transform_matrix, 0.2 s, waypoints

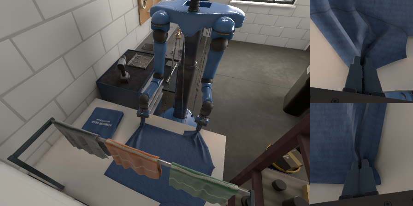R 543 -201 849, 46 8 -89, 17 -98 0, 5. L 451 238 853, 44 -8 -89, -17 -99 0, 7. Base. Camera 1180 174 1902, -63 -26 -74, -36 93 -2
right matrix: 0.872 0.174 0.457 0.543 0.154 -0.985 0.082 -0.201 0.464 -0.001 -0.886 0.849; gripper: 0.005
left matrix: 0.880 -0.171 0.443 0.451 -0.151 -0.985 -0.081 0.238 0.450 0.004 -0.893 0.853; gripper: 0.007
base: 0.000 0.000 0.000

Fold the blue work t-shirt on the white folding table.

right matrix: 0.873 0.174 0.456 0.529 0.154 -0.985 0.082 -0.202 0.463 -0.001 -0.886 0.850; gripper: 0.002
left matrix: 0.888 -0.171 0.427 0.436 -0.153 -0.985 -0.078 0.238 0.434 0.004 -0.901 0.856; gripper: 0.008
